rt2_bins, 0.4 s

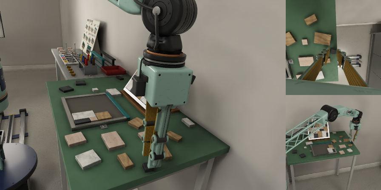R 548 -943 51, 0 0 -100, -19 -98 0, 34. Base. Camera 309 -1283 384, 46 80 -38, 88 -47 8

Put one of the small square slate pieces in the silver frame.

0 127 127 120 128 128 130 205 128 128 128
